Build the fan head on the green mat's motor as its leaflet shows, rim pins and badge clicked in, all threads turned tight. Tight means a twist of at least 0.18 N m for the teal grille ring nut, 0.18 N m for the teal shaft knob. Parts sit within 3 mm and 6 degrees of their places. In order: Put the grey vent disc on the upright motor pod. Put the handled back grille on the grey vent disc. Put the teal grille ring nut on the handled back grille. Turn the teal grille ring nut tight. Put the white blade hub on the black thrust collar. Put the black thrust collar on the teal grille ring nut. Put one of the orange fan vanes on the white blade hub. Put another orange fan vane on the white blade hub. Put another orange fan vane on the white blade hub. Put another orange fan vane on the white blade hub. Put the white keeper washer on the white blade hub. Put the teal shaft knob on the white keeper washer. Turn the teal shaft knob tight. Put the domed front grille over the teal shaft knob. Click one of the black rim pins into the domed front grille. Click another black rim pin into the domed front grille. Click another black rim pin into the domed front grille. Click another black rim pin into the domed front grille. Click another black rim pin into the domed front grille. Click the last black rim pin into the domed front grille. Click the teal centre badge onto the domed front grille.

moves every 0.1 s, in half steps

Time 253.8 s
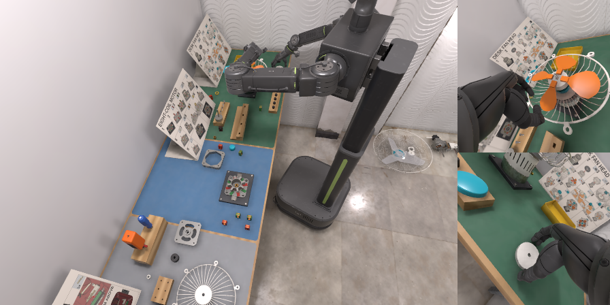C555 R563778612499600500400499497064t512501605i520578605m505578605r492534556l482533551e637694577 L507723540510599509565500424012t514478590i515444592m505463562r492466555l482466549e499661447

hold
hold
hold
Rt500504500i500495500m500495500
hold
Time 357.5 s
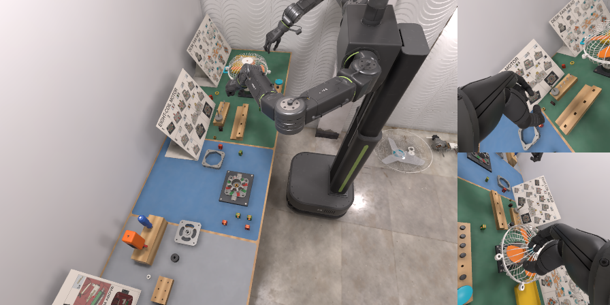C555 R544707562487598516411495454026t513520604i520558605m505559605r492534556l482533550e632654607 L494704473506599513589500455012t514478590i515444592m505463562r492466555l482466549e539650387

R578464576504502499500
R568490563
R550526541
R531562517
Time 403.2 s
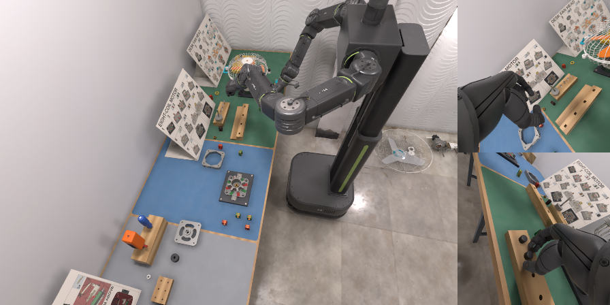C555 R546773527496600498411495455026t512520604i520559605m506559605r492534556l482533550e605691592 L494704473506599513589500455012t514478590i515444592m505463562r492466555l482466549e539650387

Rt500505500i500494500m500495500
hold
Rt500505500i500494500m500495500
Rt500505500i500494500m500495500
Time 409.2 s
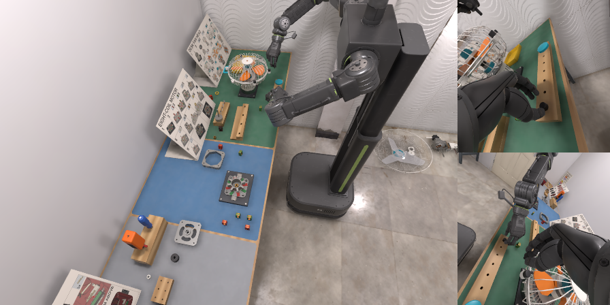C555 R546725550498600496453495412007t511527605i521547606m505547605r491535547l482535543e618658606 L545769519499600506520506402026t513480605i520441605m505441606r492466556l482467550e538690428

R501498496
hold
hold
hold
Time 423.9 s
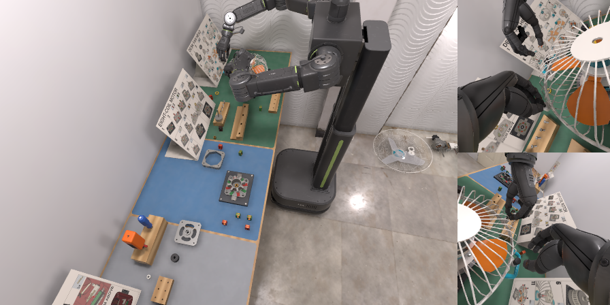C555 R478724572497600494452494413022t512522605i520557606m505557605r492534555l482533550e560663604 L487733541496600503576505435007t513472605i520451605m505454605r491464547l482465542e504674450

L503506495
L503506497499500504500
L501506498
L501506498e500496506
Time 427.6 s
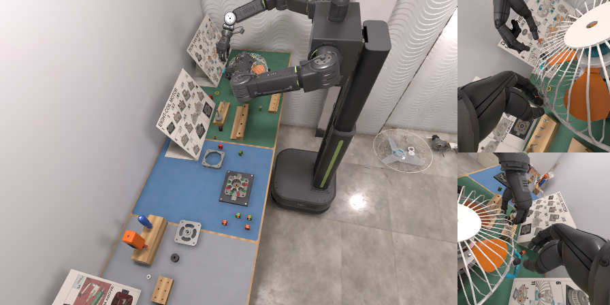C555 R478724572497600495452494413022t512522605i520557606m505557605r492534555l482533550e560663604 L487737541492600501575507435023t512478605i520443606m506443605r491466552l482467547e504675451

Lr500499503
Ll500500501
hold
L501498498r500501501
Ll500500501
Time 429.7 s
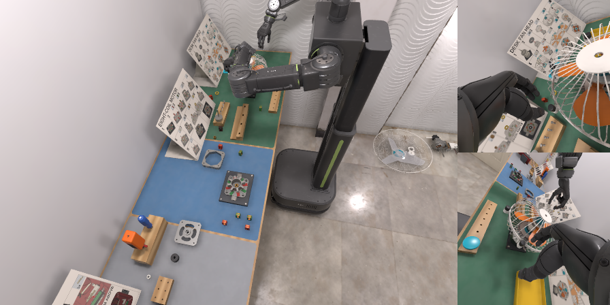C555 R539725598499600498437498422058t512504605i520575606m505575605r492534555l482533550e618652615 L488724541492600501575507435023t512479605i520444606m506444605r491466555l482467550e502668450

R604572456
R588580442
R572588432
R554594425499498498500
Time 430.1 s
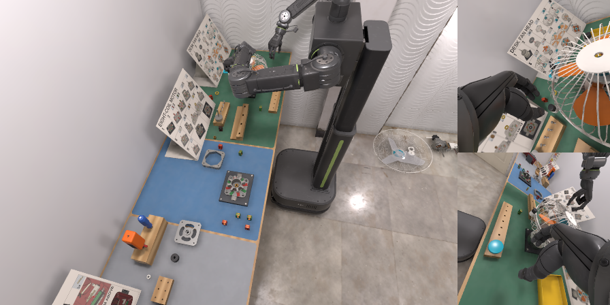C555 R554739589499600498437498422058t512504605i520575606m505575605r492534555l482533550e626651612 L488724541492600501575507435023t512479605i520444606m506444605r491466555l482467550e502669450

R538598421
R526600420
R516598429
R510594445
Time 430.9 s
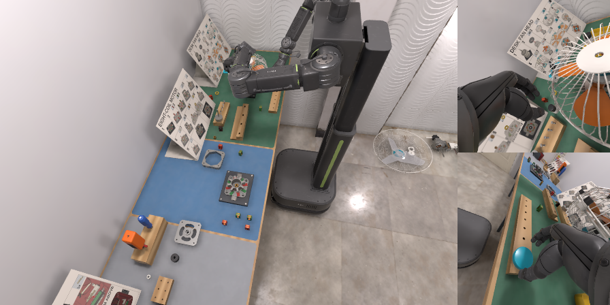C555 R558768573500600498438498422058t512504605i520575606m505575605r492534555l482533550e607663616 L487724541492600501575507435023t512479605i520444606m506444605r491466555l482467550e502669450

hold
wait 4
R499498498
hold
hold
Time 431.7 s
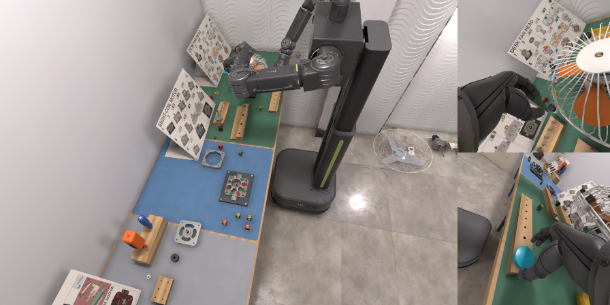C555 R558768573500600498438498422058t512504605i520575606m505575605r492534555l482533550e607664615 L487724541492600501575507435023t512479605i520444606m506444605r491466555l482467550e502669450

hold
R499508498502500499500
R499516498
R499520498501500498500
R501518498
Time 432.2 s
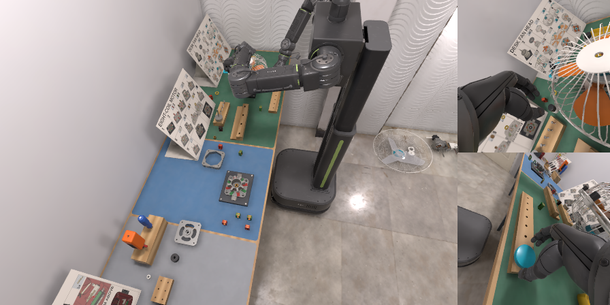C555 R558771573500600498438499422058t512504605i520575606m505575605r492534555l482533550e605666615 L487724541492600501575507435023t512479605i520444606m506444605r491466555l482467550e502669450

R501516498
R501512498
R501508498
hold
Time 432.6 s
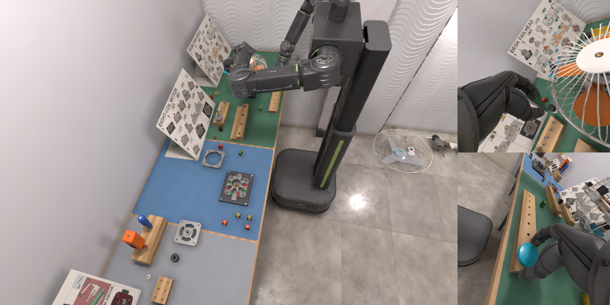C555 R558773573501600498438499422058t512504605i520575606m505575605r492534555l482533550e604667615 L487724541492600501575507435023t512479605i520444606m506444605r491466555l482467550e502669450

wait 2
Rt500502500i500499500m500497500
Rt500504500i500496500m500495500
Rt500504500
Rt500504500i500496500m500495500
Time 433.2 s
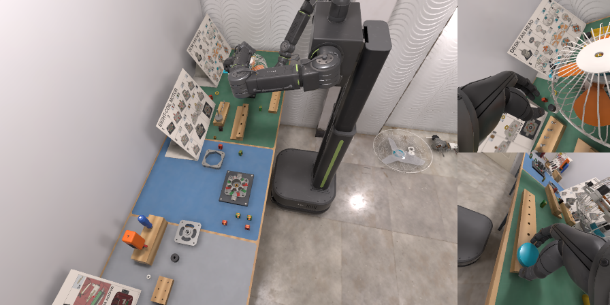C555 R558773573501600498438499422052t512507605i520572606m505571605r492534555l482533550e604668615 L487724541492600501575507435023t512479605i520444606m506444605r491466555l482467550e502669450

Rt500504500i500496500m500495500
Rt500504500i500496500m500495500
Rt500504500i500496500m500495500
Rt500499500i500495500m500495500
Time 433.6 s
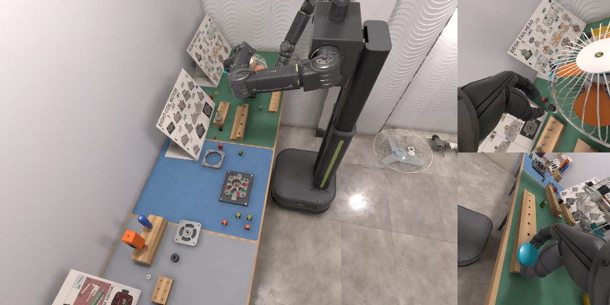C555 R558773573501600498438499422044t512510605i520567606m505566605r492534555l482533550e604668615 L487724541492600501575507435023t512479605i520444606m506444605r491466555l482467550e502669450

Ri500495500m500498500
Rt500501500i500499500m501500500
Rt501508499i500497499m500497499l501500499
Rt501515498i500494499m500494499r500500497l501500498
Rt501519497i499491499m500491498
Ri499491499l501500498
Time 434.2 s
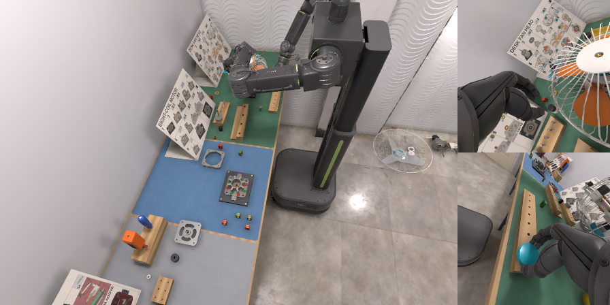C555 R558773573501600498438499422040t513512604i520566605m505565605r492534553l482533549e604668615 L487724541492600501575507435023t512479605i520444606m506444605r491466555l482467550e502669450

Rt501518497i499489498m500489497r500500498l501500498
Rr500500498
Rr500500498l500500498
Rm500490498r500500498l500500498
hold
R502494499r500500498l500500498
R502484499
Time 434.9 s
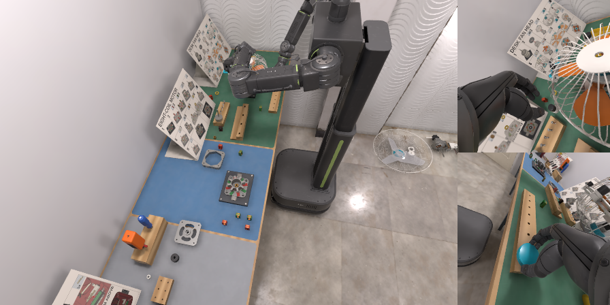C555 R558773573501600498438499422040t512512604i520565605m506564605r492534550l482533545e604667615 L487724541492600501575507435023t512479605i520444606m506444605r491466555l482467550e502669450

R501466498
R501444498
R501422498t502519497r500501499l500501499
R502404501
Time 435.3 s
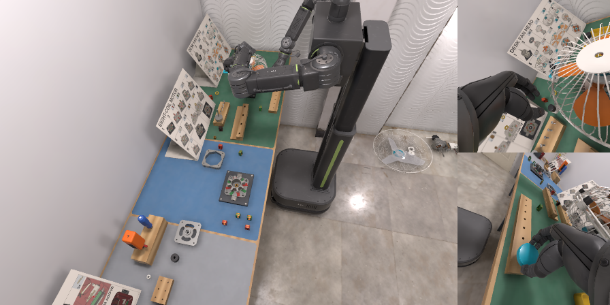C555 R558765574501600498438499422040t512512604i520564605m506564605r492534549l482533544e608662616 L487724541492600501575507435023t512479605i520444606m506444605r491466555l482467550e502669450

R504388505
R505376511
R506368515r500501499l500501500
R505364517500500500500e593450468
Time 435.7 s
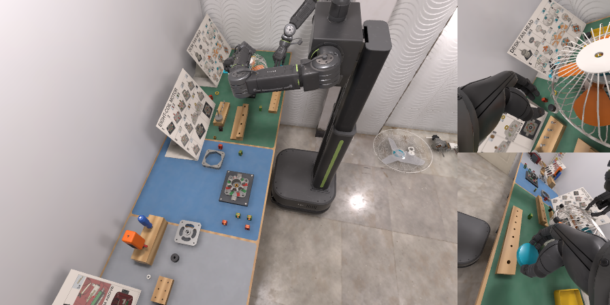C555 R558745576501600499438499422040t513512605i520564605m506564605r492535548l482534543e624653613 L487724541492600501575507435023t512479605i520444606m506444605r491466555l482467550e502669450

R501364518
R494364514
R475376507500500500500
R449396496
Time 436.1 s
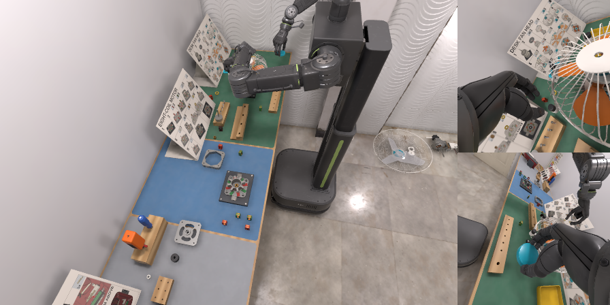C555 R557723578500600499438499422040t513512605i520564605m506564605r492535547l482535543e635647608 L488724541492600501575507435023t512479605i520444606m506444605r491466555l482467550e502668450

R420424483
R394452469
R377474462
R371488455499500502500
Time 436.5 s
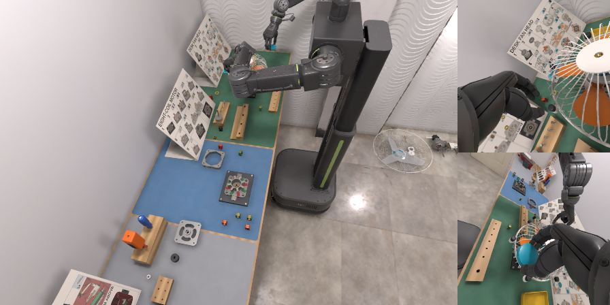C555 R541713575501600499438500422040t513512605i520564605m506564605r492535547l482535543e622650614 L487724541492600501575507435023t512479605i520444606m506444605r491466555l482467550e502668450

R371494453
R373496452
R382504456501500504500
R398516462
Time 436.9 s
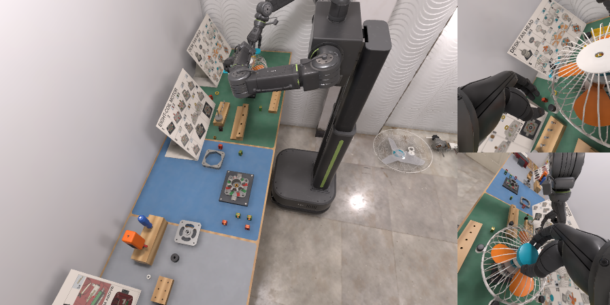C555 R519713568501600499438499422040t513512605i520564605m506564605r492535547l482535543e599656617 L487724541492600501575507435023t512479605i520444606m506444605r491466555l482467550e502668450

R425528471
R457536481
R482534488
hold
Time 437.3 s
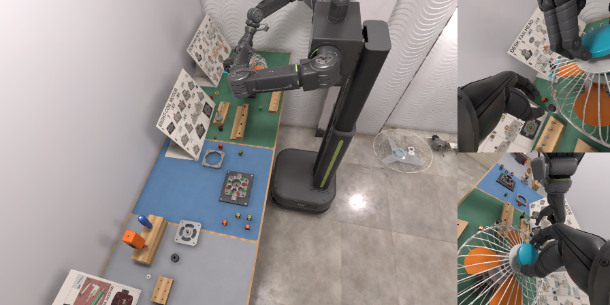C555 R509718564500600499438499422040t513512605i520564605m506564605r492535547l482535543e588660615 L487724541492600501575507435023t512479605i520444606m506444605r491466555l482467550e502668450

hold
hold
R499500498
hold
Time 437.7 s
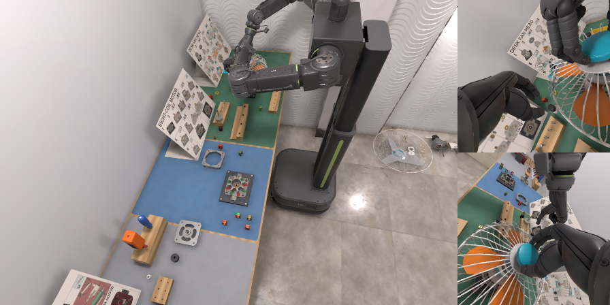C555 R509719564499600499438499422040t513512605i520564605m506564605r492535547l482535543e588660615 L487724541492600501575507435023t512479605i520444606m506444605r491466555l482467550e502668450

hold
hold
R501500496502500501500
R501504496504500501500
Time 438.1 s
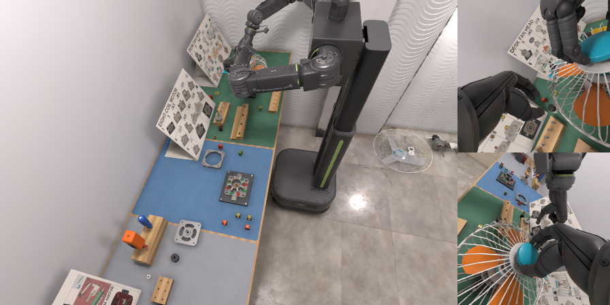C555 R509719564499600500438499422040t513512605i520564605m506564605r492535547l482535543e588660615 L487724541492600501575507435023t512479605i520444606m506444605r491466555l482467550e502668450

R498508494504500501500e489498499
R499510496e489496499
R501510498
R501510498
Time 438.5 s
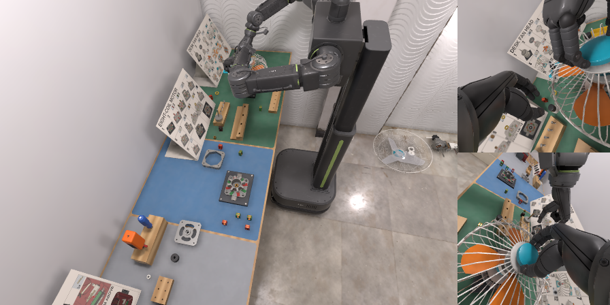C555 R509721564499600501438500422040t513512605i520564605m506564605r492535547l482535543e587660615 L487724541492600501575507435023t512479605i520444606m506444605r491466555l482467550e502668450

R501496498
hold
hold
hold
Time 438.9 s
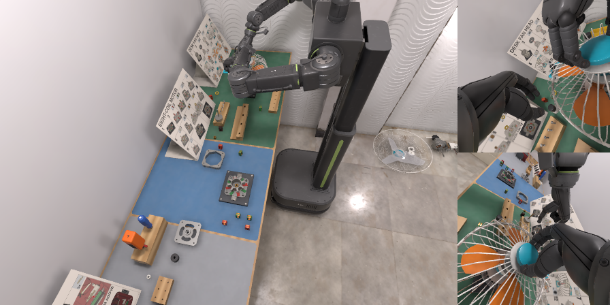C555 R509721564499600501438500422040t513512605i520564605m506563605r492535547l482535543e587660615 L487724541492600501575507435023t512479605i520444606m506444605r491466555l482467550e502668450

hold
hold
R501496498
R501494498
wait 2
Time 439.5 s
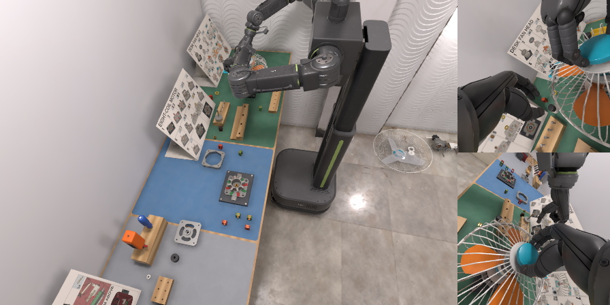C555 R509720564499600501438500422040t513512605i520564605m506563605r492535547l482535543e587659615 L487724541492600501575507435023t512479605i520444606m506444605r491466555l482467550e502668450

hold
hold
hold
R503498497
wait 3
R503500495502500499500
R503502495
R505506495502500501500
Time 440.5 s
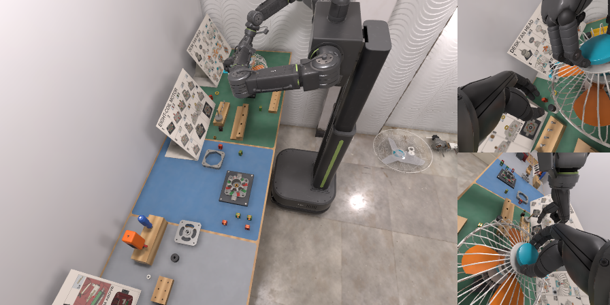C555 R509720564499600502438501422040t513512605i520564605m506563605r492535547l482535543e587659615 L487724541492600501575507435023t512479605i520444606m506444605r491466555l482467550e502668450

R503508497
R503506497
hold
hold
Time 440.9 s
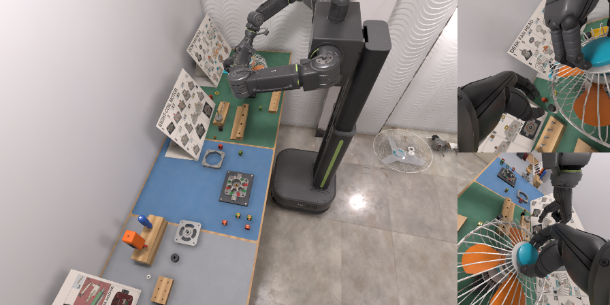C555 R509722564498600502438501422040t513512605i520564605m506563605r492535547l482535543e587660615 L487724541492600501575507435023t512479605i520444606m506444605r491466555l482467550e502668450

R503500497
hold
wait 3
R501496498t501515498i499493500m500493498r500501500
Rt500505500i500498500m500497500
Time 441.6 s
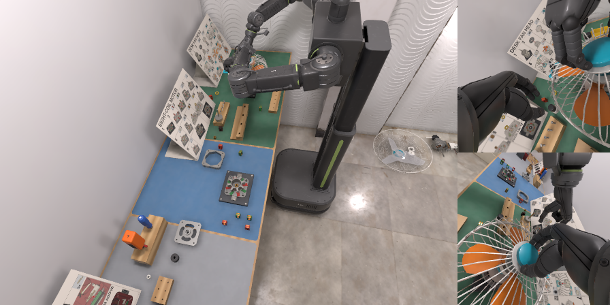C555 R509722564498600502438501422040t513512605i520564605m506564605r492535547l482535543e587660615 L487724541492600501575507435023t512479605i520444606m506444605r491466555l482467550e502668450

Rt500499500i500501500m500501500r500499500
Rt500499500m500501500r500499500
Rt500498500i500502500m500502500
Rt500498500i500502500m500502500
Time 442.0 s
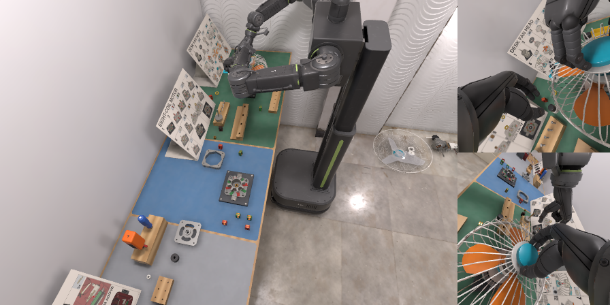C555 R509722564498600502438501422044t513509605i521566605m506565605r492535547l482535543e587660615 L487724541492600501575507435023t512479605i520444606m506444605r491466555l482467550e502668450

Rt500495500i500506500m500507500r500500501l500500501
R503498497t500496500m500507500l500499503
Rt500498500r500499505l500499502
Ri499502500r500499504l501499504
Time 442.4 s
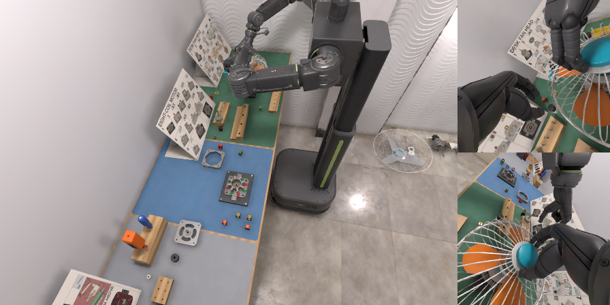C555 R509722564498600502438501422054t512505605i521571605m506572605r492535549l482534545e587660615 L487724541492600501575507435023t512479605i520444606m506444605r491466555l482467550e502668450

Rl501499503
R501498498r500500502l501499503
Rl500499502
Rr500500502
Rl500500501
Rr499500502
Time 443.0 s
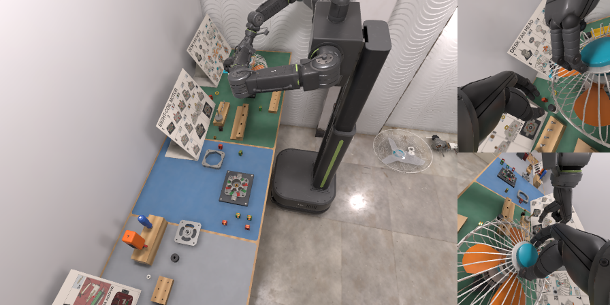C555 R509721564498600502438501422054t512506605i520572605m506573605r492534555l482532550e587660615 L487724541492600501575507435023t512479605i520444606m506444605r491466555l482467550e502668450

hold
R501492498
R501482498r500500501
R504476499499500498500
R504478499497500497500
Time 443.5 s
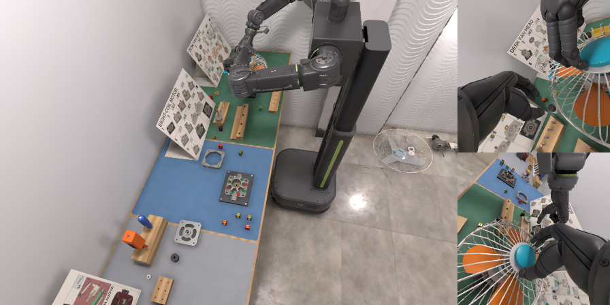C555 R509719564499600502438501422054t512506605i520572605m506573605r492534555l482533550e587659615 L487724541492600501575507435023t512479605i520444606m506444605r491466555l482467550e502668450

R506484498
R504492499498500499500
hold
hold
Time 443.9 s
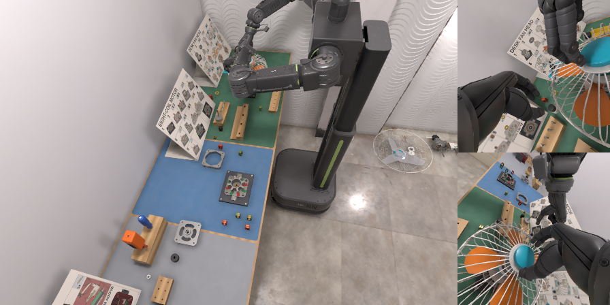C555 R510718564500600500438500422054t512506605i520572605m506573605r492534556l482533550e588659615 L487724541492600501575507435023t512479605i520444606m506444605r491466555l482467550e502668450

Rt500505500i500495500m500494500
Rt500510500i500489500m500489500
Rt500511500i500488500m500488500
Rt500511500i500488500m500487500
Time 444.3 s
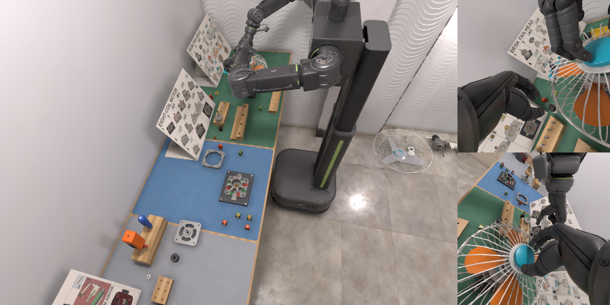C555 R510718564500600500438500422034t513515605i520562605m506562606r492534556l482533550e588659615 L487724541492600501575507435023t512479605i520444606m506444605r491466555l482467550e502668450

Rt500510500i500489500m500489500
Rt500510500i500495500m500494500
Rt500504500i500495500m500496500
Rt500505500
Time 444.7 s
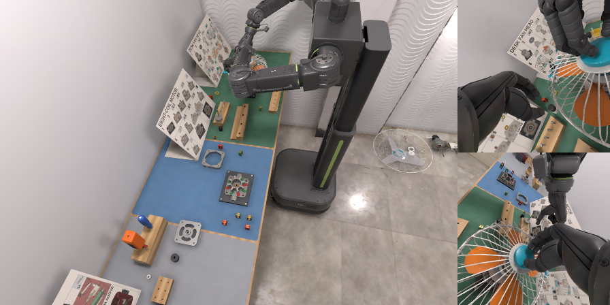C555 R510718564500600500438500422017t513524605i520554606m506554606r492534556l482533550e588659615 L487724541492600501575507435023t512479605i520444606m506444605r491466555l482467550e502668450

Rt500504499i500496499m499496499
Rt500502500i500499500m500499500
hold
Rm500501500
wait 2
R501500498
R501504498
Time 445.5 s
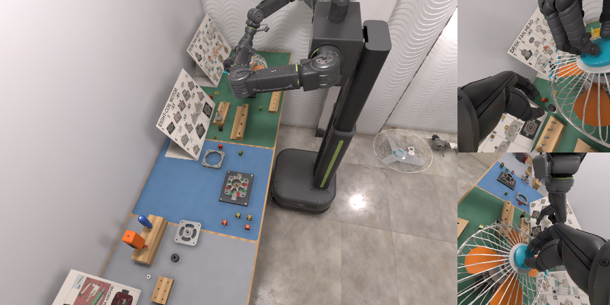C555 R510718564500600500438500422014t513526605i520552606m505552605r492534556l482533550e588659615 L487724541492600501575507435023t512479605i520444606m506444605r491466555l482467550e502668450

R501508498
R501510498
R501510498
R503510497
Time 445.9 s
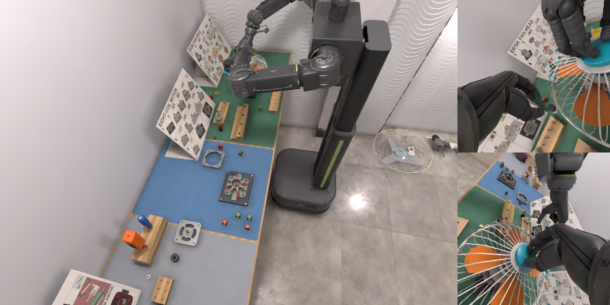C555 R510719564500600500438500422013t513526605i520552606m505552605r492534556l482533550e588659615 L487724541492600501575507435023t512479605i520444606m506444605r491466555l482467550e502668450

R503510497
R503514497
R501518498t500501499
R502520499i501501500
